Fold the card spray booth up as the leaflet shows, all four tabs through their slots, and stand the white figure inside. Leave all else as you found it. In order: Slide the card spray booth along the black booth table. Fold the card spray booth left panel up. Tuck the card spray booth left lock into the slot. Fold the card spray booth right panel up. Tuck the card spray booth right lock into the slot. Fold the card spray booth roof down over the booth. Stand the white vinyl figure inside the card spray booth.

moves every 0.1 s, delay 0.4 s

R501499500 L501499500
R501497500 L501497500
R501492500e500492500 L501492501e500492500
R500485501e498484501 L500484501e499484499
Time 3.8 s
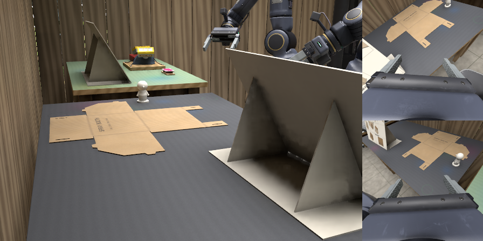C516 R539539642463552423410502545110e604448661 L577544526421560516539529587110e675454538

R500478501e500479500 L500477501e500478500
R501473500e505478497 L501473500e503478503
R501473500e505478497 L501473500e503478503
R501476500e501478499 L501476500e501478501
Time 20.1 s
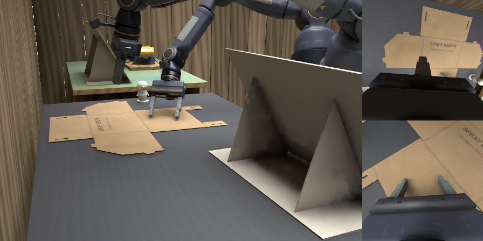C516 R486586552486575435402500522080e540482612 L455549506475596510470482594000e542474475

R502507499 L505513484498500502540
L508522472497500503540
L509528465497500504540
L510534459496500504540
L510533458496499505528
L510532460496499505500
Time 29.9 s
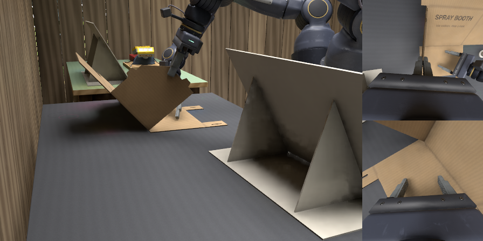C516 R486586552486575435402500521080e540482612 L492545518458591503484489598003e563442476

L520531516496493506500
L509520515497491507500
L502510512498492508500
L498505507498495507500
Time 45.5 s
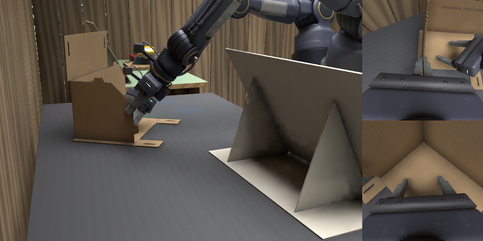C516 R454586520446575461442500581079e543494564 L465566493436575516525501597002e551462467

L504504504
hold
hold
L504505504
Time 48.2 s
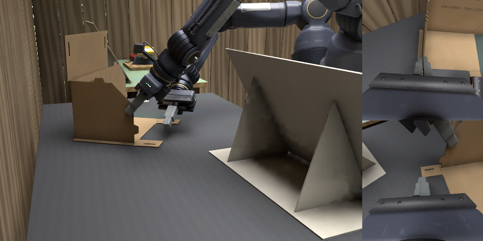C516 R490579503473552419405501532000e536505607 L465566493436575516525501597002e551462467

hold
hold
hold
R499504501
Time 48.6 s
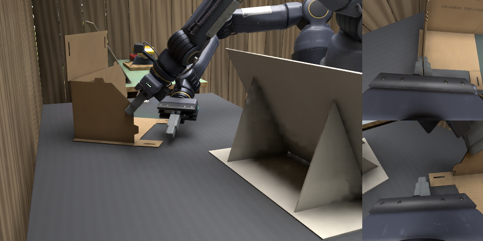C516 R492582491477550416403500526000e536511599 L465566493436575516525501597002e551462467

R498509501
R497510502
R496507502
R494504502
R493500502
R493499503
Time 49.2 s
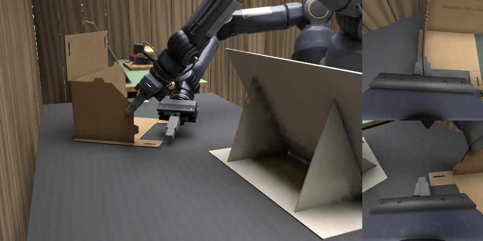C516 R492584491477550416403500526000e536512598 L465566493436575516525501597002e551462467

R494498502
R494494502499501501500
R494489502497501502500
R492484503495501502500
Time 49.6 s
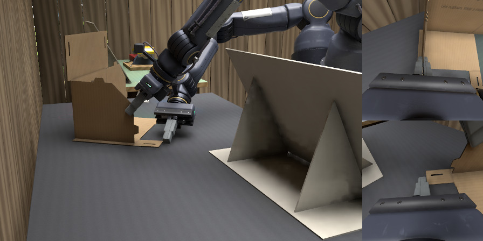C516 R489586492478550416403500526000e536514597 L465566493436575516525501597002e551462467

R491480504494501502500
R488477504493502503500
R485477505492502504500e502511513
R482480506494501503500e502506508
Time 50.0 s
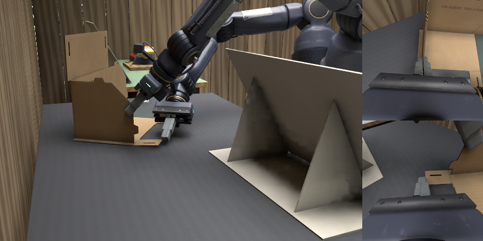C516 R489584492478548415403501525000e536514598 L465566493436575516525501597002e551462467

R480484506497501502500
R478487506
R479491506
R482493505
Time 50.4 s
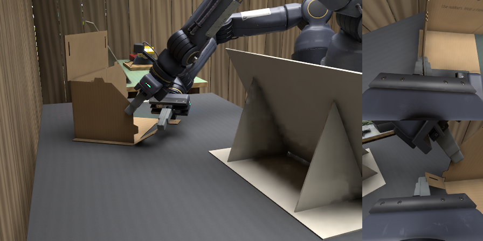C516 R486577492477540411403501525000e537516603 L465566493436575516525501597002e550462467

R486495504
R489497503
R491498503
R494499502
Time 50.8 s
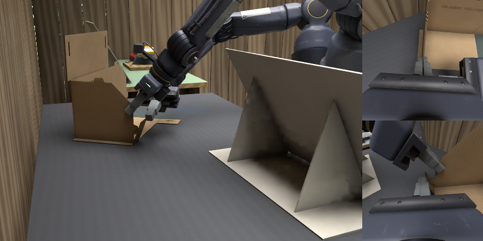C516 R477570495476536410403500526000e537514601 L465566493436575516525501597002e550462467

R495499502
hold
hold
R500497510
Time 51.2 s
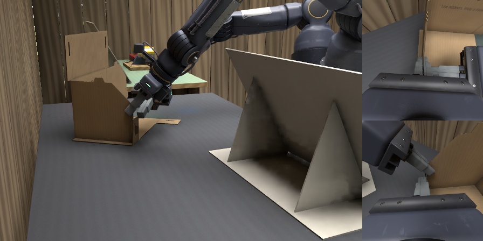C516 R472569496476536410403500526000e536513598 L465566493436575516525501597002e551462467

R504494520
R509490534500504500500
R512487544501506499500
R513488549502507499500 L505509502
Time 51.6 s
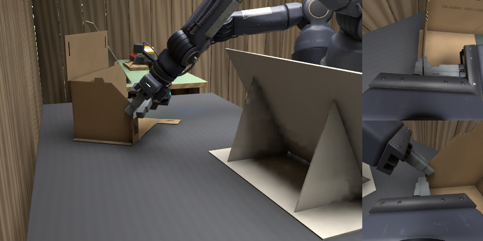C516 R472569496477536410403500525000e536513598 L465566493436575516525501597002e550462467

R508489552503508498500
R499490555503508498500
R491491556503508498500
R487494555503508498500
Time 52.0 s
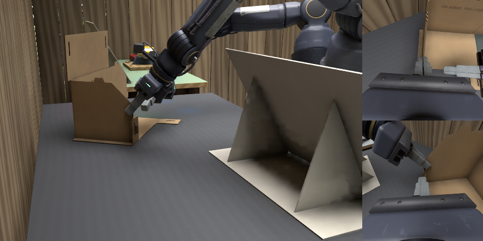C516 R475566508472537411405501530000e537508613 L465566493436575516526501597002e551462467

R485495555503508498500e513486525
R484494553503508498500
R483494554503509498500
R483494555503509498500
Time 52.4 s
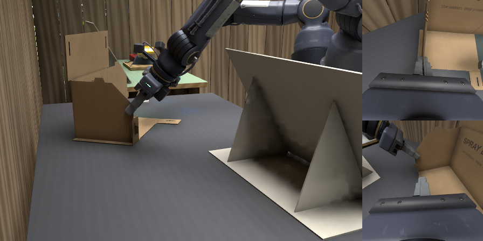C516 R475562530463541417409501541000e543500630 L465566493436575516526501597002e551462467

R484495555503508498500
R484494555503508499500
R484494553502508499500
R483494555503509498500
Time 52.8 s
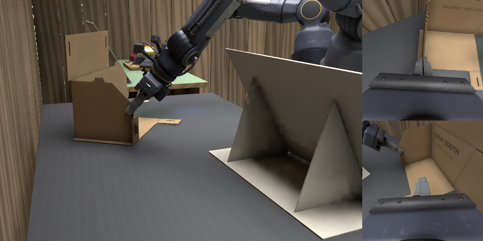C516 R468560553455546424415502552000e548493640 L465566493436575516526501597002e551462467

R484495555503509498500
R482494553503509498500
R478495553503509498500
R471496541503508498500
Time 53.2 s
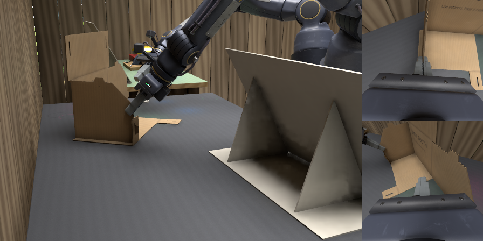C516 R461557576447550431421502562000e552488645 L465566493436575516526501597002e551462467

R464499530503508498500
R465504510502507499500
R472511495502505500500
R485517482501503500500
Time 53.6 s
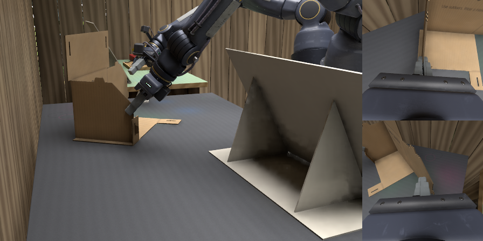C516 R452555599440554441430501571000e554484646 L465566493436575516526501597002e551462467

R496518477
R501512482
hold
hold
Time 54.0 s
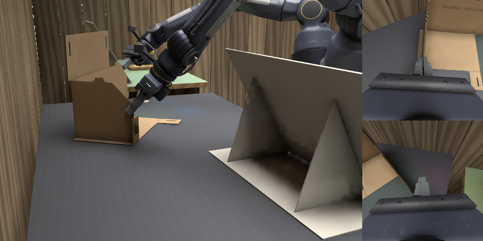C516 R440557606437557447437501577000e547490637 L465566493436575516526501597002e551462467

hold
R512500497
R524500494e513488520
R535499490
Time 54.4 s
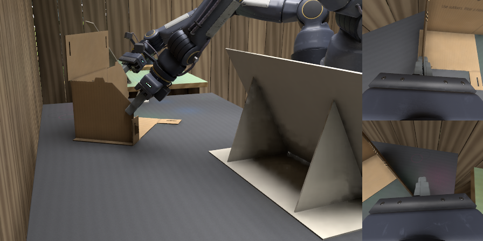C516 R437562599436557449438500578000e545493634 L465566493436575516526501597002e551462467

R540499487
R543500481
R543500477
R541500471 L504507501
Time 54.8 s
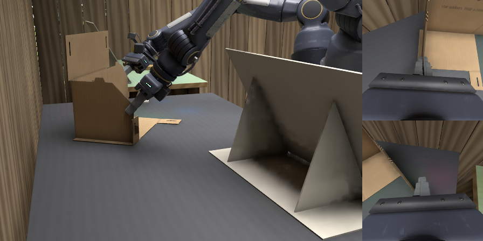C516 R442563598436557449438500579000e547490638 L465566493436575516526501597002e551462467

R538500466 L504505501
R533500461 L504502501
R528499459 L503500501
R521499462
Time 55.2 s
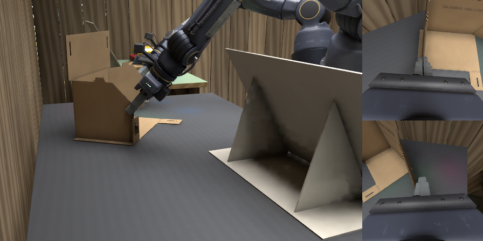C516 R459562591435557449438500579000e555484648 L465566493436575517526501597002e551462467

R514499468
R509500475
R506500478
R504500481
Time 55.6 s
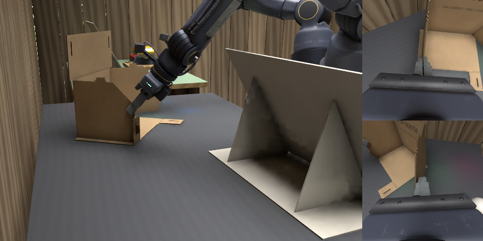C516 R472563576435557449438500579000e558485651 L465566494437575517527500596002e551462467

R503500482
R503499481
R502499482
R501499483
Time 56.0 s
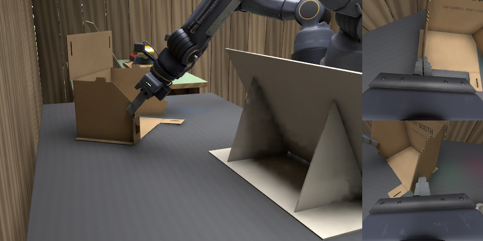C516 R476563565436557449438500579000e554487648 L465566494437576517527500596002e551461468

R500500485
R500500491e495496491
Re497497494
hold
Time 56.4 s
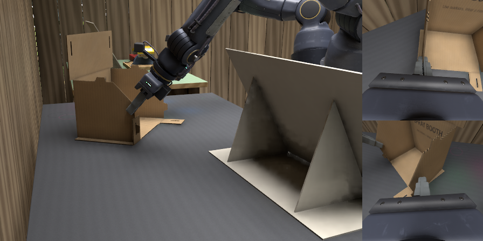C516 R477563558436557449438500579000e551488643 L465566494437576517527500596002e551461468

hold
R501499500
hold
hold
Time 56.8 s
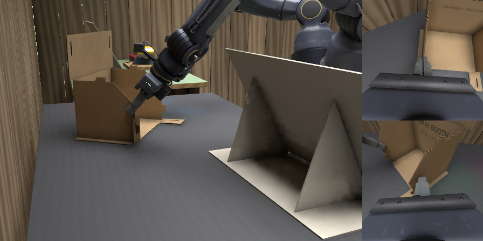C516 R477563553436557449438500578000e549487640 L465566494437576517527500596002e551461468

L502499500
hold
hold
L501499500
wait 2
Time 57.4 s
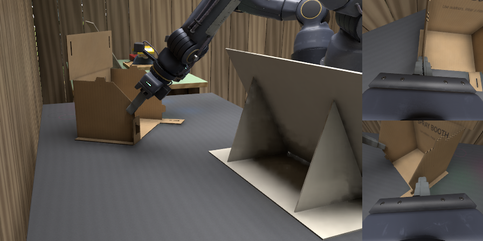C516 R477563553436557449438500578000e549487640 L466566494437576517527500596002e551461468

hold
hold
hold
hold
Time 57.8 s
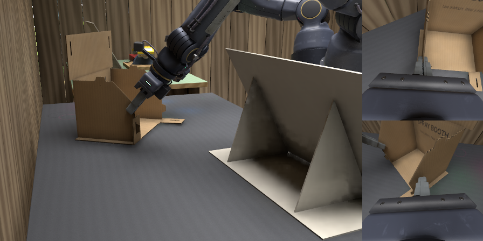C516 R477563553436557449438500578000e549487640 L465565494438576517527500596002e551460469

hold
L502500499
R501500499
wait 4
R500499498
hold
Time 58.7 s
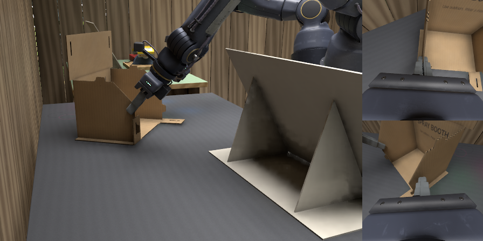C516 R477563553436557449438500578000e549487640 L466565493438576517527500596002e551461469

L501501500
L502506500
L502511500
L502510500
R502500501
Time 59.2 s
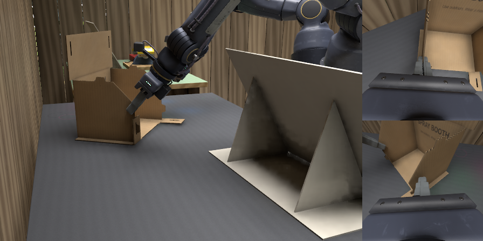C516 R477563552436557449438500578000e549487639 L466565493438576517527500596002e551461469

R506500505500499500500
R512501510500498500500
R518504505500492500500
R524508496500486500500
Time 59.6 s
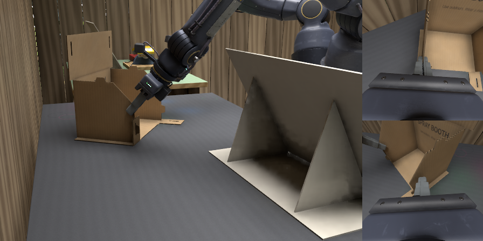C516 R477563553436557449438500579000e549487639 L465566493437575517527500596002e551462467

R525509489500483500500
R525510487500482500500
R523510486500482500500
R524511486500481500500
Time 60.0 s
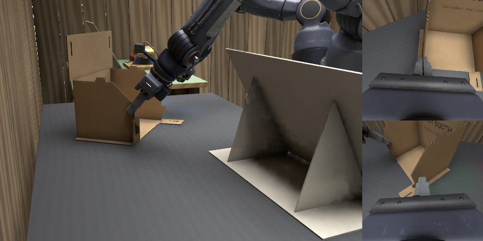C516 R483564555440557444432500573000e551488644 L465566493437575517527500596002e551462467

R525512484500481500500
R526515481500482500500
R525522476500486500500
R521526473500491500500
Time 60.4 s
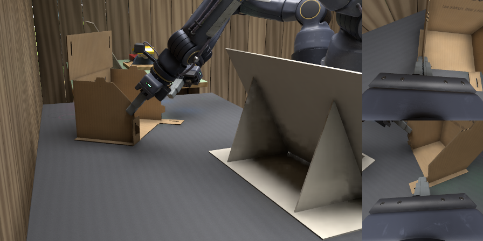C516 R493569550456557431416500554000e552490645 L465566493437575517527500596002e551462467

R515524476500495500500
R509517483
R504509491
hold
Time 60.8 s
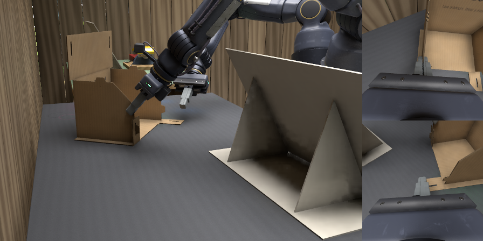C516 R503576541473557423406500533000e549495643 L465566493437575517527500596002e551462467

hold
hold
hold
R498504501
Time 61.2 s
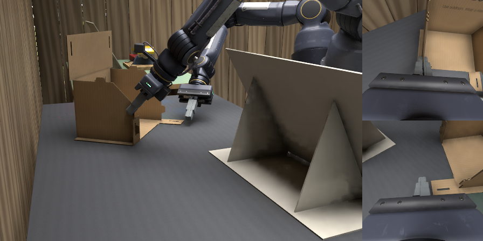C516 R506583535475557422405500531000e547503639 L465566493437575517527500596002e551462467

R496509502
R495510502
R495507501
R494504501
R493501502
R492500503
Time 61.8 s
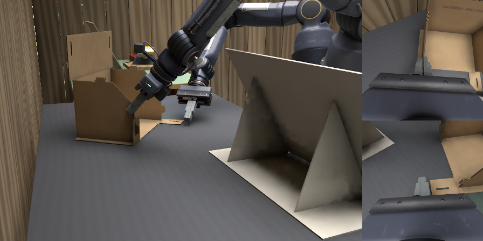C516 R505584535475557422405500531000e546505638 L465566493437575517527500596002e551462467

R493499502
R493495501501502500500
R495490500501503500500
R494484500500504501500
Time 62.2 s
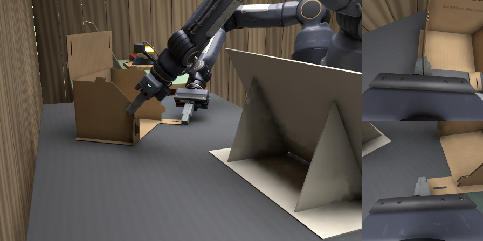C516 R503586536475557422405500531000e546506638 L465566493437575517527500596002e551462467

R492480500500505501500
R488477501500506501500
R486477502500506501500
R482479503499507501500
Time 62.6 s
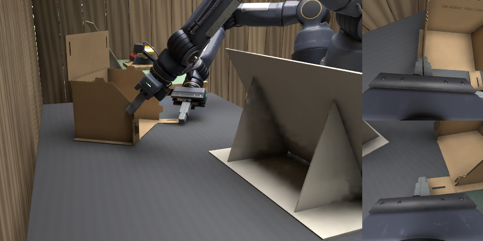C516 R501585537474558423405501532000e546503637 L465566493436575516526500597002e550462468

R480483504499507500500
R479486505500507500500
R478490505500506501500
R479494505500506501500
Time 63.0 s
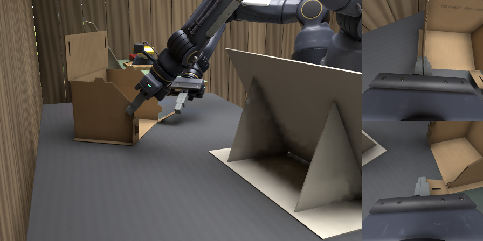C516 R498578538469558424407500538000e546496637 L465566493436575516525501597002e550462468

R482497505500505500500
R486498504501504500500
R489499503500503500500
R491499502500503500500
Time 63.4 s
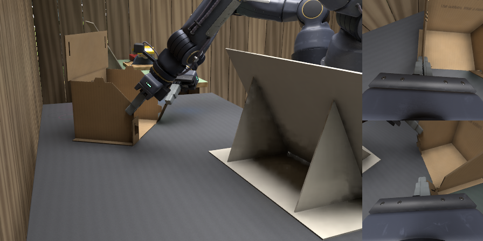C516 R489570540462557427412500547000e546491636 L465566493436575516525501597002e550462468

R493500502
hold
hold
hold
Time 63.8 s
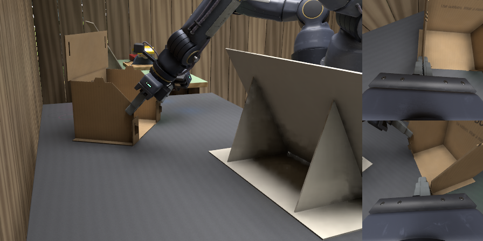C516 R483569541458557430414500552000e545490634 L465566493436575516525501597002e550462468

R501493502
R505486504
R514480509
R523479515500501500540
R519474524500501500540
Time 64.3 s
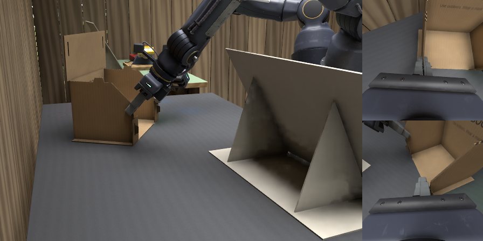C516 R481569541457557430415501553000e545490633 L465566493436575516525500597002e550462468

R508468530500501500540
R488463525500503500540
R472462515500506500540
R462460509500507500540
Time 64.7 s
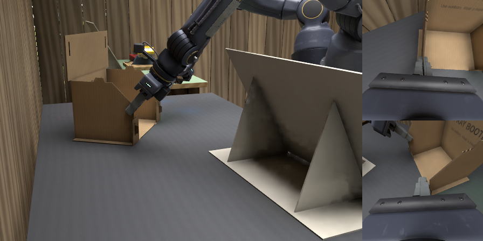C516 R486563545456557431416500554000e549484638 L465566493436575517526500597002e551462467

R461460508500507500540
R461461508500506500531e500476474
R461461508500507501500
R461461508500507500500
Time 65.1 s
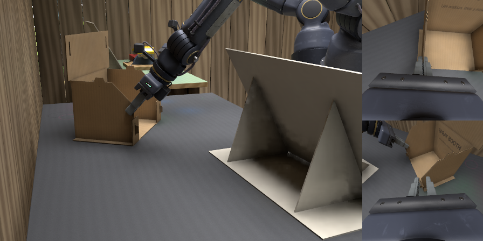C516 R485550555454557432417500556018e555470640 L465566493436575517526501597002e550462468

R461460508500507500500
R460462507500507500500
R459466507501507501500
R457473504501507501500
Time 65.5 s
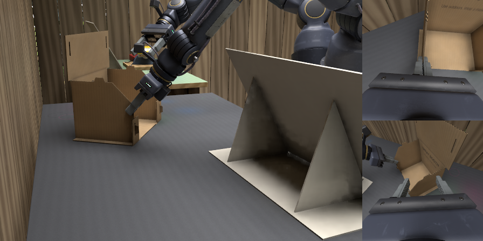C516 R466532559447557438424500565070e556459629 L465566493436575517526500597002e550462467

R456480501500507500500
R463492491500505500500
R473503482500504501500
R485512474
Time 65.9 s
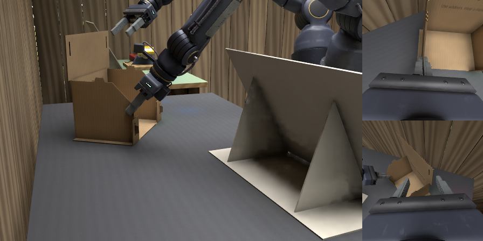C516 R449517562441557443431500572070e554455616 L465566493436575517526500597002e550462467

R493516472
R502516473
R509512477
R518505485
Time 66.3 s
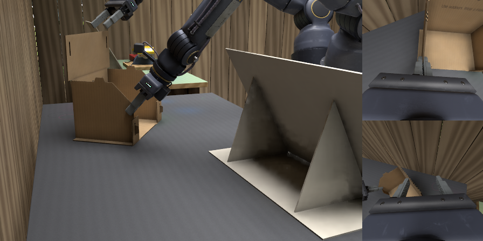C516 R434512560438558447436500577070e546463604 L465566493436575517526500597002e551462467

R527501490
R535501492
R540504491
R542509490
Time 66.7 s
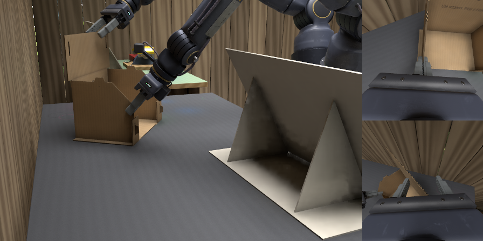C516 R433519548436557448437500578070e544466597 L465566493436575517526500597002e551462467

R541515490
R537523491
R532528492
R527533494
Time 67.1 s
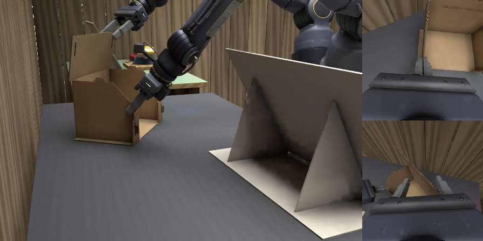C516 R446520544436557449437499578071e551455601 L465566493437575517527500596002e551462467

R520534496
R512527498
R507520499
R504514500
